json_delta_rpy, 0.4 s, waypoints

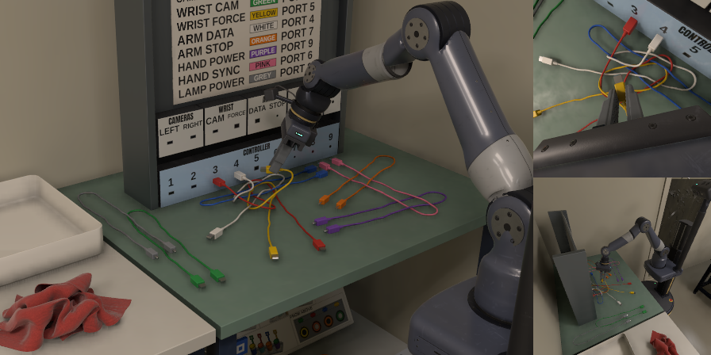R 665 52 92, 27 34 -90, 78 -62 0, 14. Base. Camera -599 1120 795, 71 -58 -40, -63 -78 2

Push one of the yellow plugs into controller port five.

{"arm": {"position": {"x": 41.6, "y": -41.0, "z": -10.5}, "rotation": {"roll": 0.0, "pitch": 0.1, "yaw": -29.2}, "grip": 0.00}}
